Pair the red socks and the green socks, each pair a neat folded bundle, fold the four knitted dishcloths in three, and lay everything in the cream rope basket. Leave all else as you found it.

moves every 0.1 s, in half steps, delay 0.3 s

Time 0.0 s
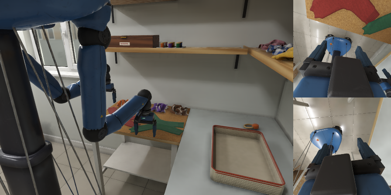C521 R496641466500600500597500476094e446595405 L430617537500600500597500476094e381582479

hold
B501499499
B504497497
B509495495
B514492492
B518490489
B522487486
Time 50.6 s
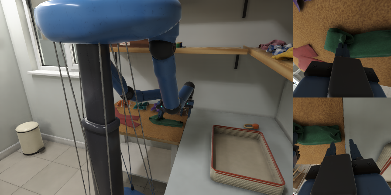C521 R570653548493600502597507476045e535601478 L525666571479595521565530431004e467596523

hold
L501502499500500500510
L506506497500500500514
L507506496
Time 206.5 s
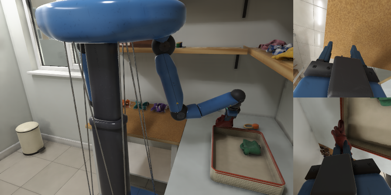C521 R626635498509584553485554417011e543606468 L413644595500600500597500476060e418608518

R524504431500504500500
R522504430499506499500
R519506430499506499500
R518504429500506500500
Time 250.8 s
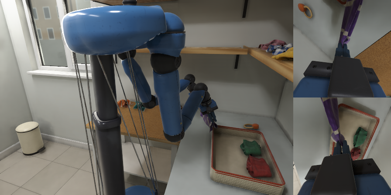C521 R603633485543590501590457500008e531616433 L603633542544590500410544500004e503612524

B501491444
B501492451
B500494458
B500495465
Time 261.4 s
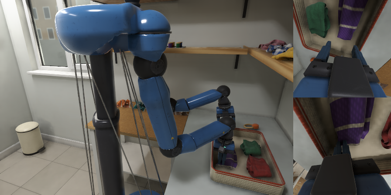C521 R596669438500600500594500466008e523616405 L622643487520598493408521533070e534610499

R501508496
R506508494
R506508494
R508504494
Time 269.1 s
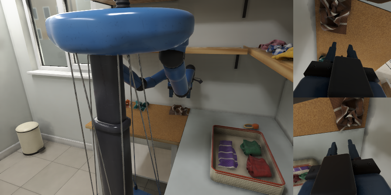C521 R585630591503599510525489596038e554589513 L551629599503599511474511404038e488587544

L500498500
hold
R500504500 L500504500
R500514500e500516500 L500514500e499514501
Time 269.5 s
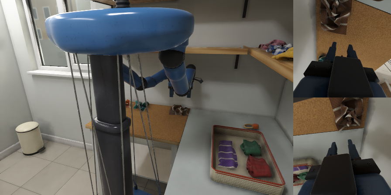C521 R586629592502599510524489597038e555588514 L552629599503599511476511404038e488586544

R500528500e499532501 L500530500e501530501
R500542500e500542500 L500542500e501540501
R500552500e499544499 L500552500e499542501
R500548500e499542499 L500546500e499540501
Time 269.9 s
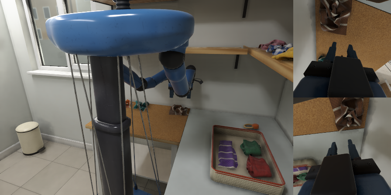C521 R586632592502599510524489597038e555589514 L552632599503599511476511404038e488587544

R500540500e500540500 L499540499e499540501
R499534499e499540501 L499536499e501538501
R499536499e500540500 L499538499e500538500
R500536500e500538500 L500536500e501538501
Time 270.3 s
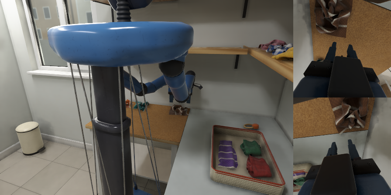C521 R586642592502599510524489597038e555598513 L552642599503599511476511404038e488597544

R500536500e499538501 L500534500e501538501
R500526500e500538503 L500526500e503536503
hold
hold
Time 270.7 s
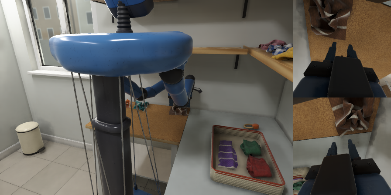C521 R586651592502599510524489597038e555607514 L552651599503599511476511404038e488605544

hold
hold
hold
R499522501497492500500 L497522503497498500500
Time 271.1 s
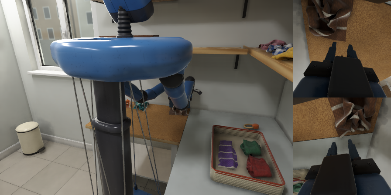C521 R586653592502599511524489597038e555612514 L552653599503599511476511404038e488610544

R496544504494486500500 L494542506494494500500
R493548504494484500500 L494548506493494502500
R494542503496482499500 L496542504493494502500
R497536503496482499500 L496538504494494500500
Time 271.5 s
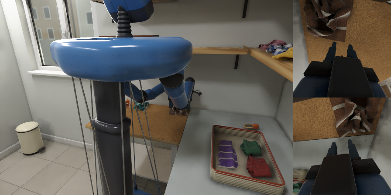C521 R586656592502600509520491598038e555612514 L551656599502600509477510403038e488610544

R499532501494482500500 L497534503494494500500
R499528501494482500500 L499530501494494500500
R499528501494484500500 L499526501496496502500
R499524501497490500500 L499522501497498500500
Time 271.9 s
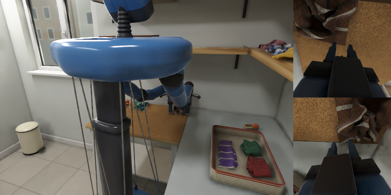C521 R585665593501600505507495600038e554610516 L550666600501600504482504402038e488608546

R499518499 L500520500
R499514499 L499516499
R500510500500500500495 L499510499500500500496
R500506500
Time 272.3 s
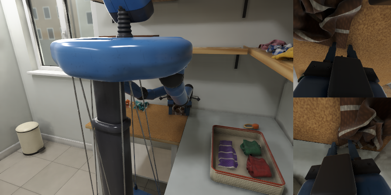C521 R585671593500600502497498600038e555607518 L550671601500600501484501401038e489606548

R501504501500500500490 L499504501501500501490
R500504503 L500504503
R500504503500500500485 L500504503500500500486
R499504501 L500504503
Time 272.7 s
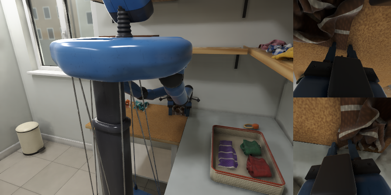C521 R585673593500600502496498600038e555606518 L550673601501600502484502401038e489605549

R499504501501500501494 L499504501500500500494
R500504503 L500504503
R501504501500500500496 L500504503500500500496
R500504503
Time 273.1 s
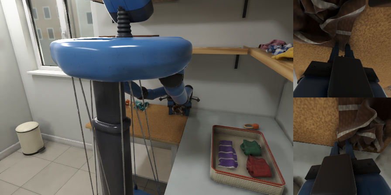C521 R584673594500600503496497600017e555606519 L550673601501600503484503401017e489605549

R500504503503500500493 L500504503501500501494
R500504503503500500494 L499504504503500500494
R501504501503502500495 L500506503503500500500
hold
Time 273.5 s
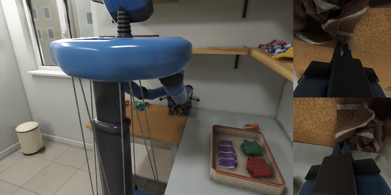C521 R584673595500600504496496600007e555606519 L551673602501600503485503401007e490605549

R500504500500500500500
L499504501
R500502500
R500500500 L500500500
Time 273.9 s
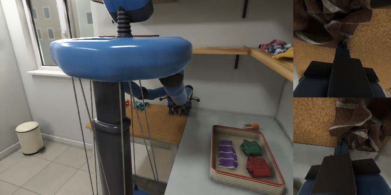C521 R585673595500600506497494600004e555607518 L551673602501600505484505401004e490605548

R500498500 L500498500
L500498500500500500495
R500498500
hold
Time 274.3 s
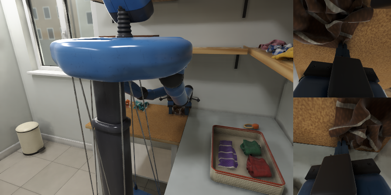C521 R585673595500600505497495600003e555607518 L551673602501600505484505401004e489605548

hold
hold
hold
hold
hold
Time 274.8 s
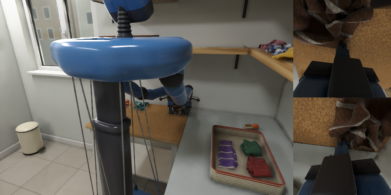C521 R585672595500600505497495600003e555607518 L551672602501600505485505401003e489606548

L497498500
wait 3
R501492499 L499492499
R500484497 L497484497
R498482496 L497482497
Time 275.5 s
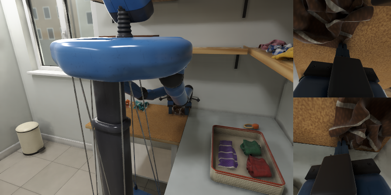C521 R585672595500600505497495600003e555607518 L550672602501600505484505401003e489606548

R500480497 L497482497
R501480496 L498482496
R501482496 L498484496
L499490499
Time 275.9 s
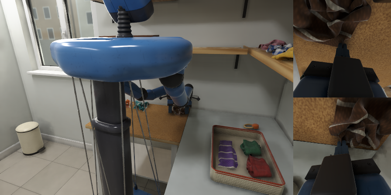C521 R585670595500600506497494600003e555608517 L550670602501600505485505401003e488607548

hold
L500498500
hold
hold
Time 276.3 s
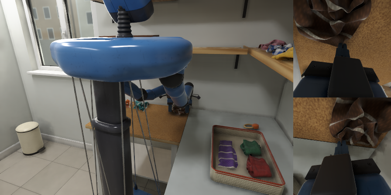C521 R585666594500600505497495600003e555609517 L550666602501600505484505401003e488608547

hold
R500484497503508500500 L494484497504502498500
R498470493506518500500 L489470495507506498500
R497466492507520498500 L487468493507508498500
R496466490508520500500 L487468493507508498500
R497468489508520500500 L487468496507508498500
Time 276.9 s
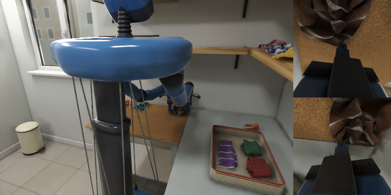C521 R585664594501600507501493600003e555609516 L549664601502600507483507402003e487609546

R498468487507520498500 L487468499507508498500
R497468486506520500500 L486468500507508498500
R494468486507520498500 L484468502508508500500
R493468485511520497500 L483468503510512498500
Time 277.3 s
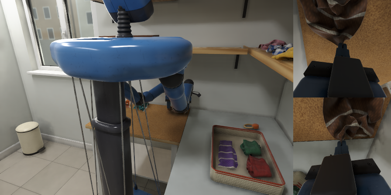C521 R584657591503599513516487598003e553615512 L546657600504599512477513403003e484614543

R491468483513520495500 L482468505511516494500
R487468479511518494500 L479468508513518495500
R482468478511518494500 L478466509514518494500
R480468475514518494500 L478468509513518493500
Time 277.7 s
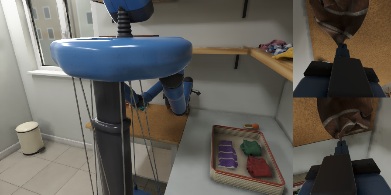C521 R583650588507598520531479593003e551619508 L543650601507598519470520407003e481618541

R478468477514518494500 L479468510513518493500
R477468475513518493500 L479468510514518494500
R477468475511518494500 L479470510514518494500
R478470477511518494500 L482470510513518495500
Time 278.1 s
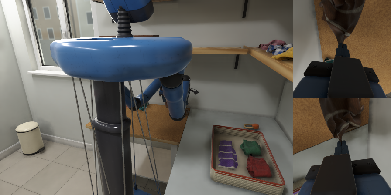C521 R579643583515595528542468585003e547625502 L538643603515595527459531414003e476622539

R478472479513516493500 L485470510513518495500
R477474481513516493500 L486472509513516493500
R480474481511516491500 L487474507510514490500
R481472482510514490500 L487474507510514490500
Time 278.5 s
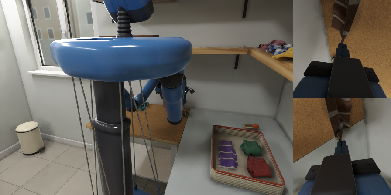C521 R574636578524591534551458575003e542629497 L534636605524591534449541424003e472625539

R478474482508514491500 L489474509510514490500
R478474485508514491500 L490474507510514490500
R478476485510514490500 L490474507511514491500
R480476484510514490500 L493476507511514491500
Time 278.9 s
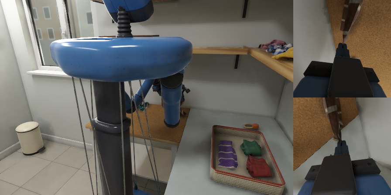C521 R569630574535586538556449565003e538632493 L531630607534586538444551434003e468627538

R480476484511514491500 L493476507510514490500
R480476486511514491500 L493476507510514490500
R481480488508514491500 L493478507508514491500
R487488493506508494500 L496488504506508494500
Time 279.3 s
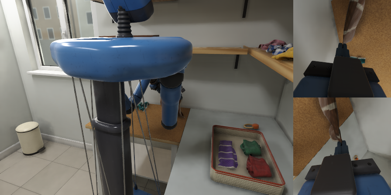C521 R565624570545580540558440555003e533633491 L529624609544580540442559445003e465629538

hold
hold
R501500499
hold
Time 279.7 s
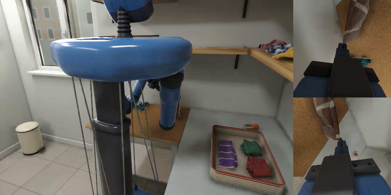C521 R561621568552575541559434547003e529634489 L528621610552576540441565453003e462629539

hold
R500496500500502500500 L500496500
R500488500e500490503 L500488500e501490501
R500476500e500476500 L500476500e500476500
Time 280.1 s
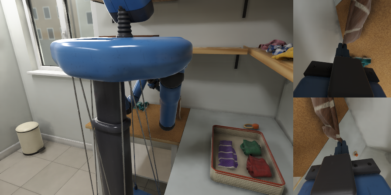C521 R561621568552575541559434547003e529634489 L528621610551576540441565452003e462630539

R500464497e499464499 L500462500e500464500
R500452497e500458503 L499452499e501458501
R499446499e500456508 L499448499e503456506
R500454500e500458506 L500452500e502458504
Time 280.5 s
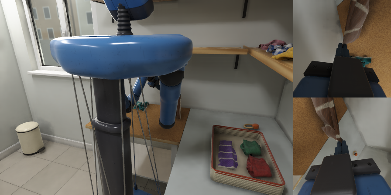C521 R561617568552575540559434547003e529632489 L528617610551576540441565452003e462627539

R500460500e500462500 L499460501e500460500
R501460499e500462497 L500462500e500460500
R501460499e500460497 L500460500e500460500
R500462500e500460497 L500460500e499460499
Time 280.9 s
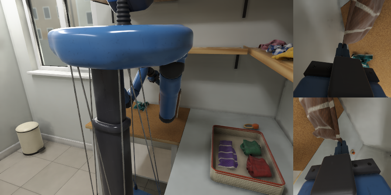C521 R561606568552576540559435547003e529622491 L528606610551576540441565452003e462617540

R500460500e499460499 L500460500e499460499
R500460500e499460499 L500460500e499460499
R500458500e500460500 L500458500e500460500
R499460499e500460500 L500458500e500460500
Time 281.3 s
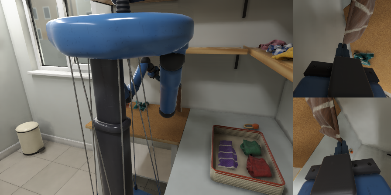C521 R561598568552576540559434547003e529613490 L528598610551576540441565452003e462608540

R500466497e500462494 L500466500e497462497
R501502499 L501498499500500500500
L500500497
R500496500
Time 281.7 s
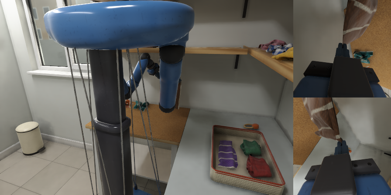C521 R561591568552576540559434547003e529605490 L528593609551577539440564452003e462601539

hold
hold
hold
hold
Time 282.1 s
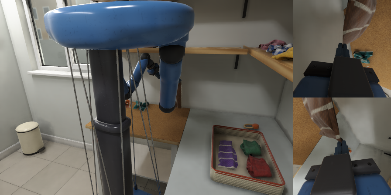C521 R561590568552575540559434547003e529605491 L527593609550577539440564451003e462601539

hold
hold
hold
hold
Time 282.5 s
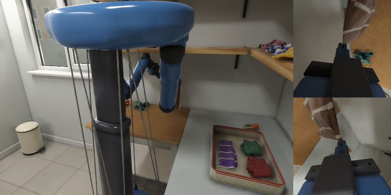C521 R561590568552575540559434547003e529605491 L528593609550577539440564451003e462601539

hold
hold
hold
hold
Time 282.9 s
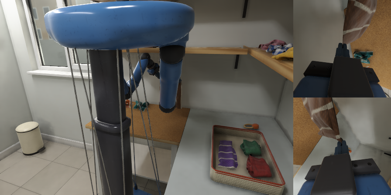C521 R561591568552575540559434547003e529605491 L528593609550577539440564451003e462601539

hold
hold
hold
hold
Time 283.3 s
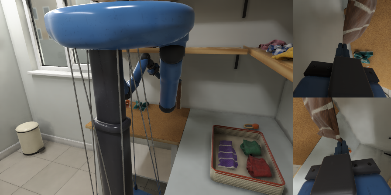C521 R561591568552576540559434547003e529605491 L528593609550577539440564451003e462601539

R501500499506500494500 L501498499506500494500
R501500496510500490500 L501500499511500488500
R500500494510500487500 L499502499514500485500
R498498496511500486500 L499498499514500485500
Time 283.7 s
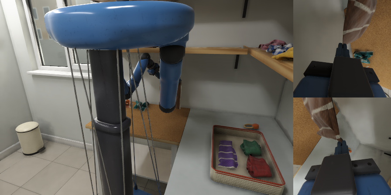C521 R561590568552575541559434546003e529605491 L528593609551577539441564452003e462601539

R498498496512500487500 L500498500514500485500
R498498496511500488500 L500498500514500485500
R500498497511500486500 L500496500514502485500
R500496497511500486500 L500490500514500485500
